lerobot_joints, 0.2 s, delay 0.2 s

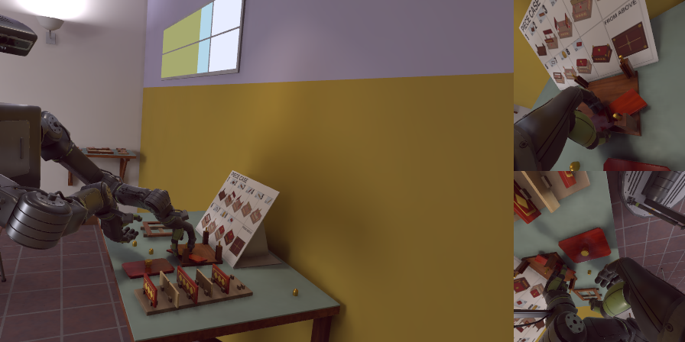R joints 68 6 -96 105 -132 43 46, 349 231 143, 33 94 -13, -28 -3 -96, 30, tips 15 24 124, 21 69 125, 4 69 125, -12 70 122, -28 72 109. L joints 25 44 -38 104 9 -99 92, 468 364 30, 2 5 -100, -50 -87 -5, 42, tips 15 -19 124, 23 -77 125, 7 -75 125, -10 -41 57, -21 -41 52. Torso joints 454. Base. Camera 771 -912 535, -6 99 -15, 99 7 10
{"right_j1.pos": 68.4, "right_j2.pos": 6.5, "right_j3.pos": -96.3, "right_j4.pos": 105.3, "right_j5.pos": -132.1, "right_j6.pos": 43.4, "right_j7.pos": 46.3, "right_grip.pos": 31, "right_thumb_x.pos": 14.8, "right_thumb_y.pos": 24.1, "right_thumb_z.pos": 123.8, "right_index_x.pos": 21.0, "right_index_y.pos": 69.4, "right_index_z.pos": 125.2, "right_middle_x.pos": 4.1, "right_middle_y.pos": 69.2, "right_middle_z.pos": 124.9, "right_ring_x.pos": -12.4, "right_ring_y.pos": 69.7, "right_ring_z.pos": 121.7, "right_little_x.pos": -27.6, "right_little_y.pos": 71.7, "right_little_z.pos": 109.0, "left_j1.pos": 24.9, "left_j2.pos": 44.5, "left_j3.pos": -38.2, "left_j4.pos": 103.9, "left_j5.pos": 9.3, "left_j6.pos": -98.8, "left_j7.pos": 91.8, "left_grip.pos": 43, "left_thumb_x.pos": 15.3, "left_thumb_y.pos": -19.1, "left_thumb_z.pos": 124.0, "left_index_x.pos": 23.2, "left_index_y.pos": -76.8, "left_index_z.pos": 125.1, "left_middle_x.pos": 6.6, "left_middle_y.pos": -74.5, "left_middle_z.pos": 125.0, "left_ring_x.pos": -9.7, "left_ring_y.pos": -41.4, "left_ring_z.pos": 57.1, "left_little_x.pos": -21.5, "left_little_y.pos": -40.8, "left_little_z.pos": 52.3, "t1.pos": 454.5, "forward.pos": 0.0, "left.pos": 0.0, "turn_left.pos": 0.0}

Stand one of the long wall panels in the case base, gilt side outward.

{"right_j1.pos": 68.4, "right_j2.pos": 6.5, "right_j3.pos": -96.3, "right_j4.pos": 105.3, "right_j5.pos": -132.1, "right_j6.pos": 43.4, "right_j7.pos": 46.3, "right_grip.pos": 32, "right_thumb_x.pos": 14.9, "right_thumb_y.pos": 23.9, "right_thumb_z.pos": 123.8, "right_index_x.pos": 20.9, "right_index_y.pos": 69.1, "right_index_z.pos": 125.2, "right_middle_x.pos": 4.1, "right_middle_y.pos": 69.4, "right_middle_z.pos": 124.9, "right_ring_x.pos": -12.4, "right_ring_y.pos": 69.6, "right_ring_z.pos": 121.7, "right_little_x.pos": -27.4, "right_little_y.pos": 72.3, "right_little_z.pos": 109.1, "left_j1.pos": 26.3, "left_j2.pos": 45.4, "left_j3.pos": -36.8, "left_j4.pos": 106.0, "left_j5.pos": 11.0, "left_j6.pos": -101.4, "left_j7.pos": 90.2, "left_grip.pos": 18, "left_thumb_x.pos": 15.4, "left_thumb_y.pos": -33.6, "left_thumb_z.pos": 121.8, "left_index_x.pos": 22.8, "left_index_y.pos": -66.9, "left_index_z.pos": 124.5, "left_middle_x.pos": 6.4, "left_middle_y.pos": -66.1, "left_middle_z.pos": 123.1, "left_ring_x.pos": -10.1, "left_ring_y.pos": -43.7, "left_ring_z.pos": 55.3, "left_little_x.pos": -21.4, "left_little_y.pos": -41.4, "left_little_z.pos": 51.1, "t1.pos": 454.5, "forward.pos": 0.0, "left.pos": 0.0, "turn_left.pos": 0.0}
